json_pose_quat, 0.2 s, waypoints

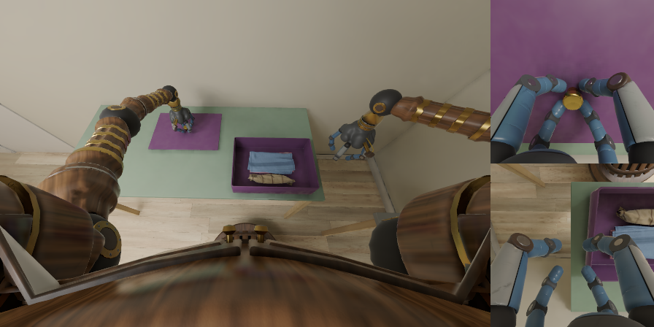R 507 -454 1056, -5 0 -100, 72 70 -4, 56, tips 0 -38 179, 38 0 179, 0 38 179, -38 0 179. L 839 403 833, 0 0 -100, -70 72 0, 38, tips 0 29 178, 27 0 177, 0 -28 177, -27 0 177. Base. Head 0 62. Camera 102 -1 1717, 46 0 -89, 0 -100 0
{"right": {"position": [0.507, -0.454, 1.056], "rotation": [0.025, -0.390, -0.920, 0.009], "gripper": 0.056, "thumb": [0.000, -0.038, 0.179], "index": [0.038, 0.000, 0.179], "middle": [0.000, 0.038, 0.179], "ring": [-0.038, 0.000, 0.179]}, "left": {"position": [0.839, 0.403, 0.833], "rotation": [0.001, 0.375, -0.927, -0.001], "gripper": 0.038, "thumb": [0.000, 0.029, 0.178], "index": [0.027, 0.000, 0.177], "middle": [0.000, -0.028, 0.177], "ring": [-0.027, 0.000, 0.177]}, "base": [0.000, 0.000, 0.000], "head": [0.000, 1.083]}

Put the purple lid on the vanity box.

{"left": {"gripper": 0.036, "thumb": [0.000, 0.027, 0.177], "index": [0.023, 0.000, 0.177], "middle": [0.000, -0.025, 0.176], "ring": [-0.024, 0.000, 0.176]}, "head": [0.002, 1.083]}
